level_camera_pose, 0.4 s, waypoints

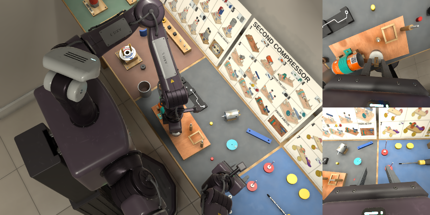R 193 1369 320, 49 77 41, 64 1 -77, 55. L -39 1439 524, 0 100 0, 8 0 -100, 26. Base. Camera 1516, -6 92 39, 100 7 0
R548842330549577541564501423055 L490860381500600500508500400026 B500500500

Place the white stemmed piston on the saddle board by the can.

R548836330550576541564500423043 L490854381501600500508500400026
